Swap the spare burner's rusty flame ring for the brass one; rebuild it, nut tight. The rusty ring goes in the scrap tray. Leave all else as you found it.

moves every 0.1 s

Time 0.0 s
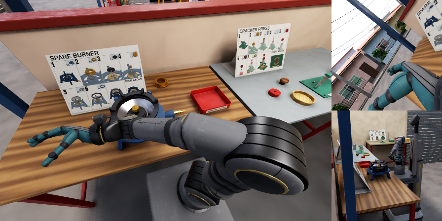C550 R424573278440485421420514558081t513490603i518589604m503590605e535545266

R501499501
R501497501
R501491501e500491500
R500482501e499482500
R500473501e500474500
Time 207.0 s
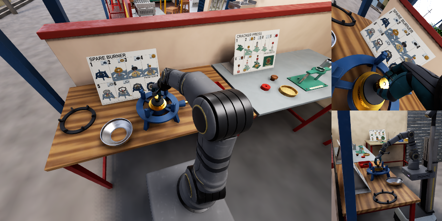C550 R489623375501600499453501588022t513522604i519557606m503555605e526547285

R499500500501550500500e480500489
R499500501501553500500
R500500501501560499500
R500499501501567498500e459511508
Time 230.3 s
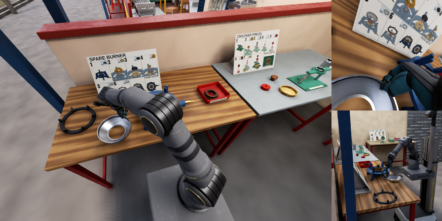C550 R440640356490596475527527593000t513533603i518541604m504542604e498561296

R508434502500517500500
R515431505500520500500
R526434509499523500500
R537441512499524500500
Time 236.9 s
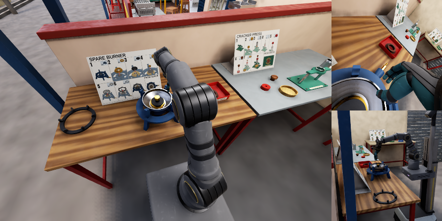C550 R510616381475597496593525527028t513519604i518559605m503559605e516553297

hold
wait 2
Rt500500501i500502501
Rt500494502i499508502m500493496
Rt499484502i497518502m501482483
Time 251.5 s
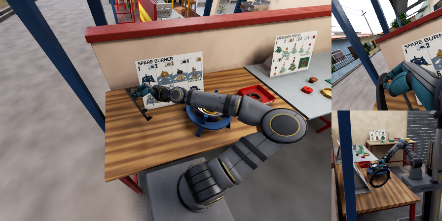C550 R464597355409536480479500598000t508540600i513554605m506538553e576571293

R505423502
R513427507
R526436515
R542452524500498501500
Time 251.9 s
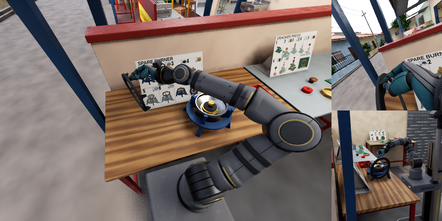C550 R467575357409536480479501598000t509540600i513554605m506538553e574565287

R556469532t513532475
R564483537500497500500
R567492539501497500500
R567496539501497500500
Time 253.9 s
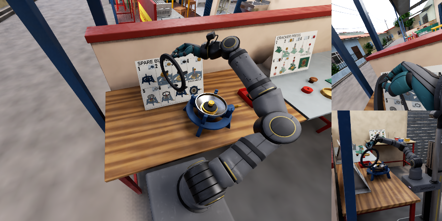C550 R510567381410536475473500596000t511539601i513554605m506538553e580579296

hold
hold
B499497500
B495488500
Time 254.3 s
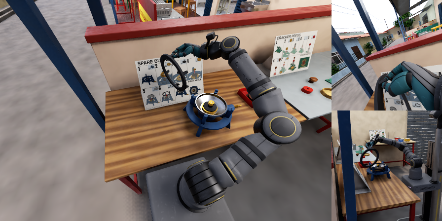C550 R510567381410536475473500596000t511539601i513554605m506538553e580579296

Rt513532476i516451455 B491477500
B486466501
B483457501
B480450501
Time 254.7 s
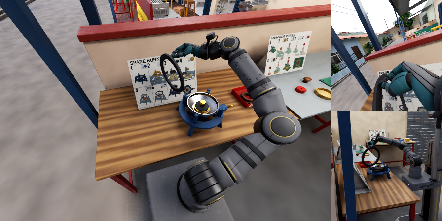C550 R510567381410536475473500596000t512539601i513553605m506538553e580579296

B477444501
B475440501
B475438501
B475438501
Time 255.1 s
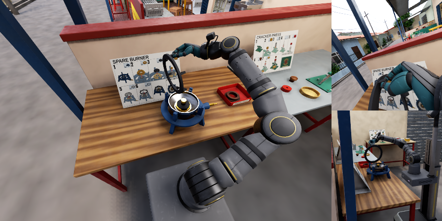C550 R510567381410536475473500596000t514538602i513553605m506538553e580579297

B476440501
B477444500
B480451500
B484459501
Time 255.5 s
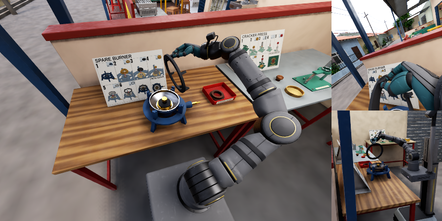C550 R510567381410536475473500596000t514538602i513553605m506538553e579579296

B488468501
B491479500
B495490500
hold
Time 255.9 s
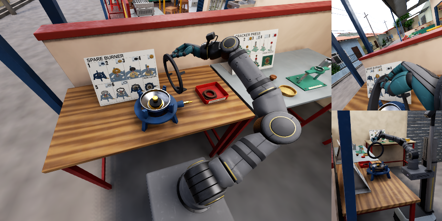C550 R510567381410536475473500596000t514537602i513553605m506538553e579579297

hold
hold
hold
R498506497501504500500
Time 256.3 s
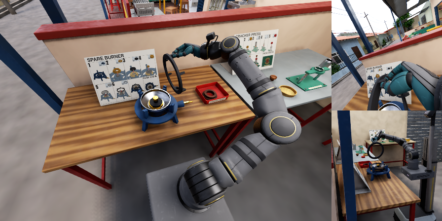C550 R510567381410536475473500596000t514537602i513553605m506538553e580579296

R495515495502508500500
R493523493502511501500t508534475
R491527493502511501500
R489526493
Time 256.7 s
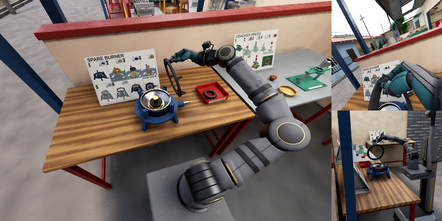C550 R508573380408536484482498598000t513537602i513553604m506538553e583579290

R484523493501504499500
R476516492502502495500
R468511491503501490500
R462509489505500484500
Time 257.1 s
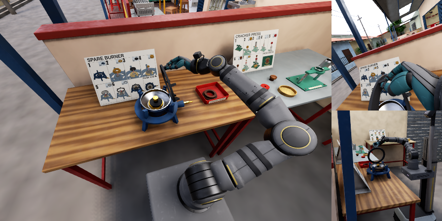C550 R501580378409539488486497599000t513537602i513553604m506538553e583577288

R459509488506500479500
R459511488507500476500
R459513488507500475500
R461517489507500475500
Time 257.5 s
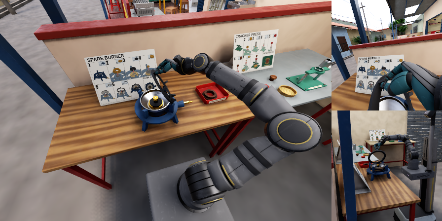C550 R489584375421560492485494599000t513537602i513553604m506538553e573565287

R462520489507500475500
R464524490507500474500
R466526490507500474500
R469529491506499474500
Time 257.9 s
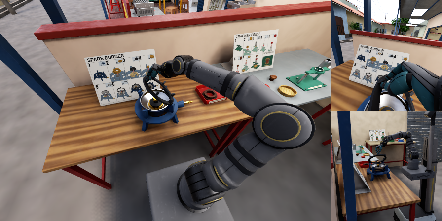C550 R478592372440580497482491598000t514537602i513552604m506538553e558554284

R471531492505499474500
R473533493505499474500
R476534494505499474500e440487493
R480532495505499476500
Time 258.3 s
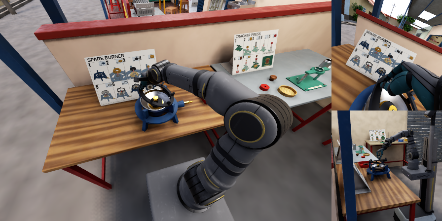C550 R470603369465594500479492597000t514537602i513552604m506538553e540547282

R485527496505499479500
R489521497504500483500
R492517498503500486500
R493516499502500488500
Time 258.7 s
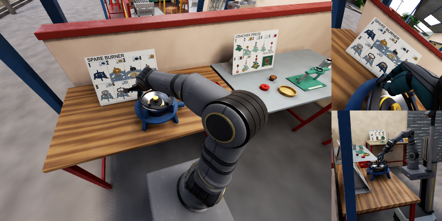C550 R466612368484599504476492597000t514537602i513552604m506538553e531547283

R494516499502500489500t507534475i515452455
R495514500502500490500
R496512500502500492500
hold
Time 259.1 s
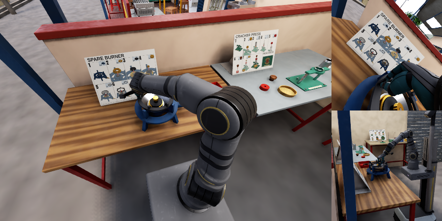C550 R465617368496600506475493597000t514537602i513552604m506538553e529548288

R499504500501500497500
hold
hold
hold
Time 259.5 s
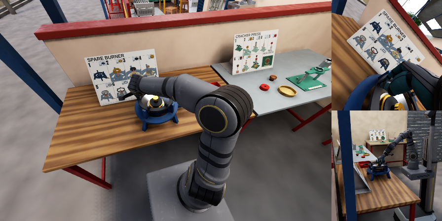C550 R465618368498600507475493596000t514537602i513552604m506538553e529548289

hold
R501500500t505528483i511458470
Rt501510496i503481493
Rt500499500i500501500
Ri500503500
Rt501500499i500503500
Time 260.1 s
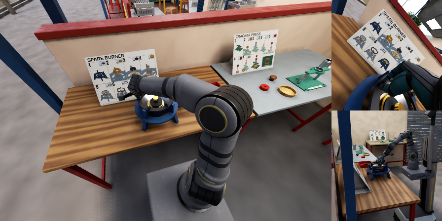C550 R465618368498600507475493596000t513534603i513554605m506538553e529548289

Rt500499499i500502500
Rt500493500i500506500m500500501
Rt500481501i500512500m500499505
Rt500480502i500513501m500500505
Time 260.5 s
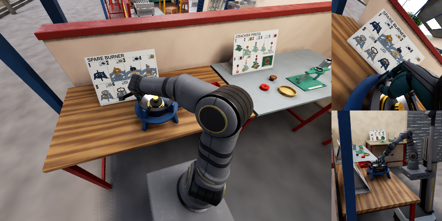C550 R465618368498600507475493596009t514527603i513560605m506537554e529548289

Rt499486501i500508500m500500505
Ri500501500m500500505
Ri500498500
R500498500
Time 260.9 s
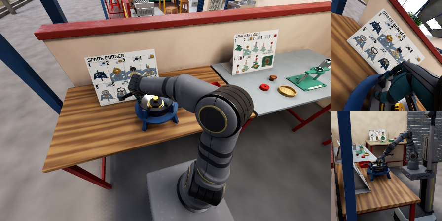C550 R465618368498600507475493596026t513514604i513567605m506537561e529548289

R500489500m500500501
R500478500499500501500
R501468500497497504500m500500501
R500462500494494509500
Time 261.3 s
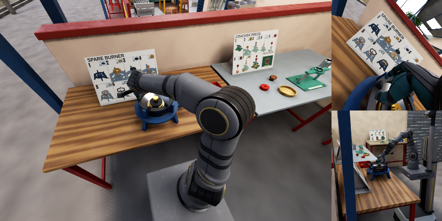C550 R465613368497600506475493596026t513513604i513566605m506537562e529548287

R497460499492491513500
R492459498490489517500
R485461495489488519500e523505513
R480464492488487520500
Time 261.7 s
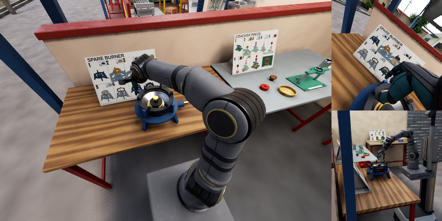C550 R462601367482598496466498594026t513513604i513566605m506537562e533547286

R473469488488487520500
R468473486488487520500
R465477484489487519500
R464479484489488519500
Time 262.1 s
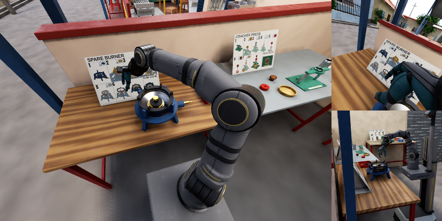C550 R452592362464591480453500588026t513513604i513566605m506537562e539551294

R467483485490489517500
R472486488491491514500
R478489491493493511500
R484492493495495508500
